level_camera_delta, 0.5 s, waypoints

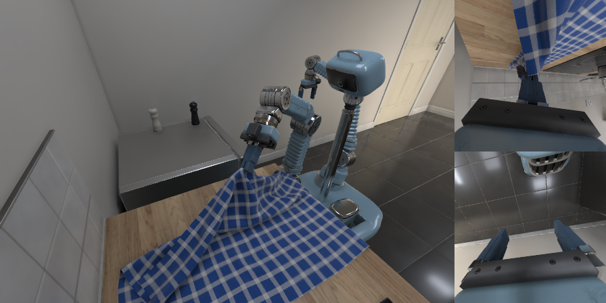R 505 474 1327, 0 100 0, -91 0 -41, 94. L 41 349 447, -42 62 -66, 72 -20 -66, 3. Camera 1405, -2 55 83, 100 4 0

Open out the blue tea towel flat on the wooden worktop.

R500500500 L471511590504521496503
